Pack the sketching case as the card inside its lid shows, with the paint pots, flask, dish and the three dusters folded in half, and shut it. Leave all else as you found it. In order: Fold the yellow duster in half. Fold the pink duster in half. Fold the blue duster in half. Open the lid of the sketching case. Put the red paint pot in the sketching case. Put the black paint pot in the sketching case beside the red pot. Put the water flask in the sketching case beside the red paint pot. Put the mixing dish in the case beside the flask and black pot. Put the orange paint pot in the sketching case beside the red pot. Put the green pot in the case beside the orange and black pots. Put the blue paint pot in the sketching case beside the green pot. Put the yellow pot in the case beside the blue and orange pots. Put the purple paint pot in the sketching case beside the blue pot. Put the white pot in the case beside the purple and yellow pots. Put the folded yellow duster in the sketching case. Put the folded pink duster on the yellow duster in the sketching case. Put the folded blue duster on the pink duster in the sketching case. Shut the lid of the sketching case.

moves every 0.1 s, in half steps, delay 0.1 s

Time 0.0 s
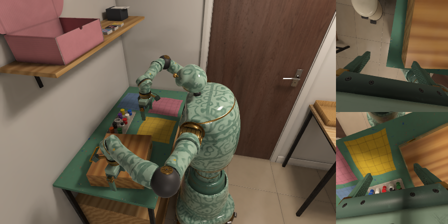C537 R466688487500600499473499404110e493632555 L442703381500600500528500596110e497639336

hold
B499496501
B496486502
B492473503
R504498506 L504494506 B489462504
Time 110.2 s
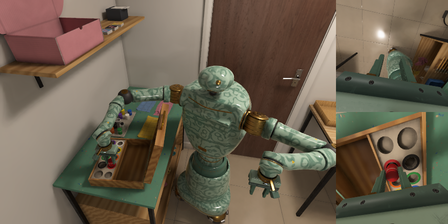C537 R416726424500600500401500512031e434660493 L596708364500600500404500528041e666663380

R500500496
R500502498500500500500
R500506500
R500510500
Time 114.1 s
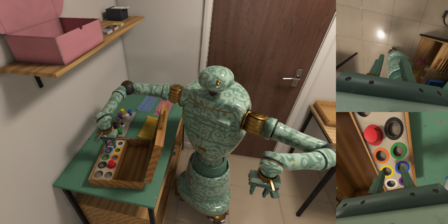C537 R411720450499600499401500512041e434658517 L596708364500600500404500528041e666663380

R486502581502500498500
R488500581
R488500583
R488500581
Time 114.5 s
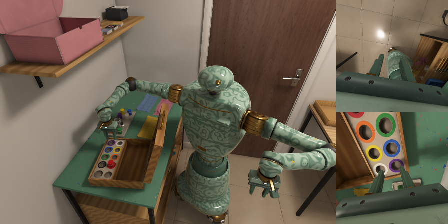C537 R407721468500600500401500512041e438660532 L596708364500600500404500528041e666663380

R486500581
R486500581
R488500581
R488500581
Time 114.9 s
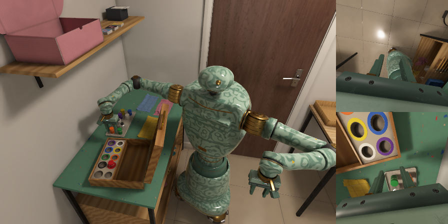C537 R404721486500600500401500512041e444664545 L596708364500600500404500528041e666663380

R486502581
R486502581
R486500581
R488500579500500498500e530516530
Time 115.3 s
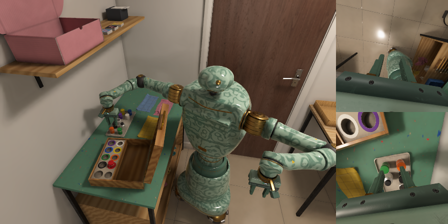C537 R401721504500600500401500512041e450667555 L596708364500600500404500528041e666663380

R487504577500500498503e526516526
R489516565e524512522
R494528551
R496526528
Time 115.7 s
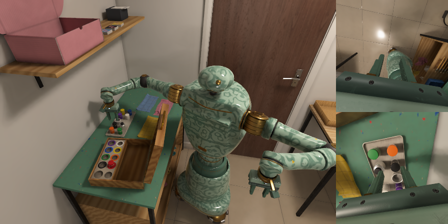C537 R398724519501600499401501512044e456670561 L596708364500600500404500528041e666663380

R499520508
R500520502
R500524502
R500528502
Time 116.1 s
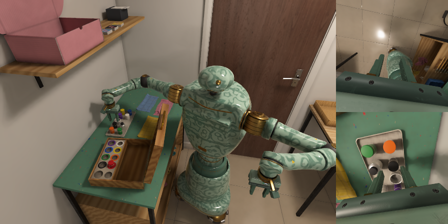C537 R398729521501600500401501512044e457670562 L596708364500600500404500528041e666663380

R500528500
R502528500
R502526502
R500520502
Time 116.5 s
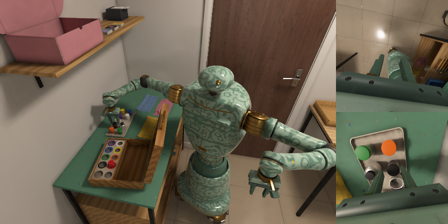C537 R398735521501600500401501512044e457671562 L596708364500600500404500528041e666663380

R500514500
R500506500
hold
hold
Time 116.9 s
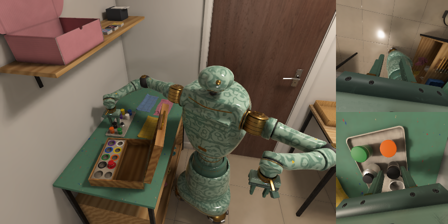C537 R398738521501600500401501512044e457671561 L596708364500600500404500528041e666663380

R500500500500500502460
R500500500500500502460
R502498500500500500460
hold
R500500500
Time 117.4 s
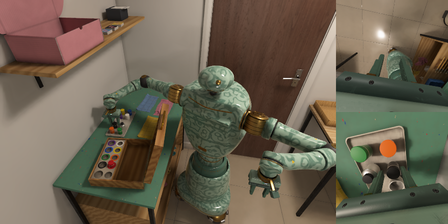C537 R398738521500600500401500512044e457671562 L596708364500600500404500528041e666663380

R500500500500500500468
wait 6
R500502502
hold
hold
R500482502e502504502
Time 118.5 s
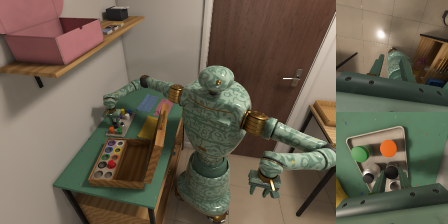C537 R398738521500600500401500512031e457671562 L596708364500600500404500528041e666663380

R500460502e504504504
R500438500e500498502
R500426498
R499426492
